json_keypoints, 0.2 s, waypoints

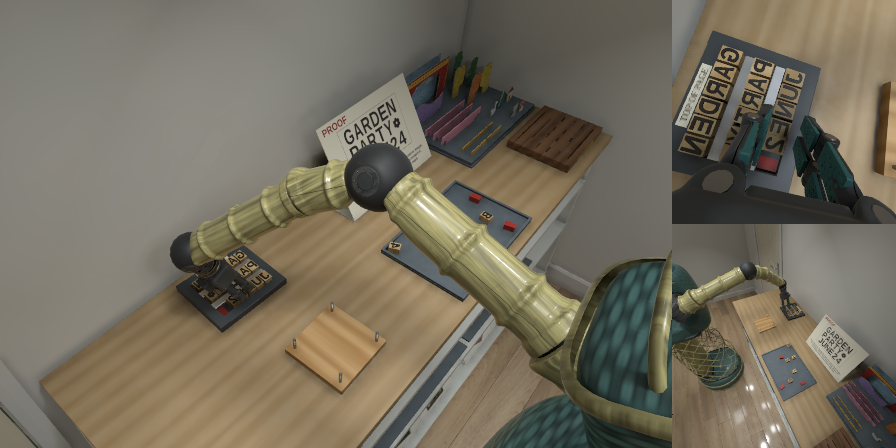R 900 -83 74, 3 -42 -91, -100 -6 0, 38. Base. Camera 124 343 1149, 50 -50 -71, -70 -71 1
{"arm": {"points": [897.3, -32.1, 182.5, 929.6, -81.4, 74.0, 871.4, -84.6, 73.8]}, "base": [0.0, 0.0, 0.000]}

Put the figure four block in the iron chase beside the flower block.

{"arm": {"points": [880.4, -76.0, 197.2, 914.8, -123.9, 88.6, 856.8, -129.6, 88.4]}}
